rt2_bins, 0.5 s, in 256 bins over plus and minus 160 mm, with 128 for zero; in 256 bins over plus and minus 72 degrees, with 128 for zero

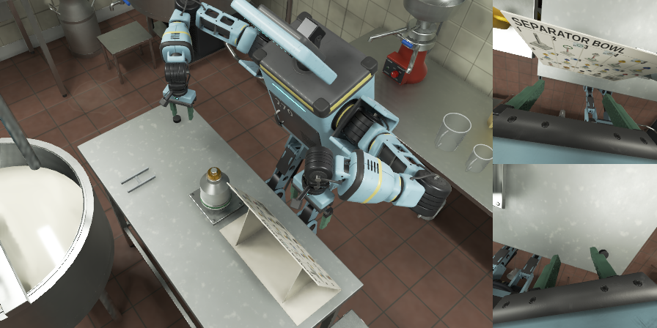R 381 -317 157, 0 1 -100, 54 -84 -1, 57. L 380 360 333, 0 0 -100, 0 -100 0, 110. Base. Camera 933 771 1411, -38 -47 -79, -79 61 1

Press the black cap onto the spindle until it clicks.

0 110 48 70 128 127 175 123 128 128 128 128 128 128 0 128 128 128
